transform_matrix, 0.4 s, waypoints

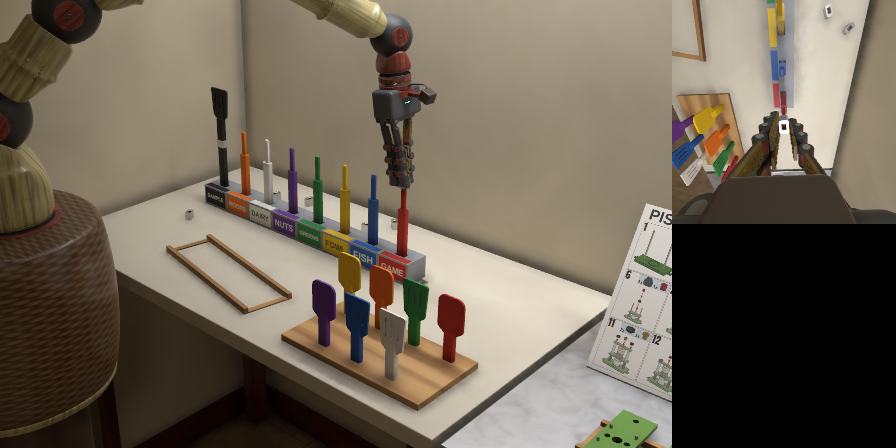R 668 -402 224, 0 -15 -99, 100 0 0, 14. Base. Camera -670 -1440 889, 67 61 -42, 67 -74 0
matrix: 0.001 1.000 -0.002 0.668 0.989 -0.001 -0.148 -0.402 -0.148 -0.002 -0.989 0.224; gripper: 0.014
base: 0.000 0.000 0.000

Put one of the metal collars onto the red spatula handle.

matrix: 0.006 1.000 -0.006 0.666 0.989 -0.007 -0.145 -0.402 -0.145 -0.005 -0.989 0.179; gripper: 0.000
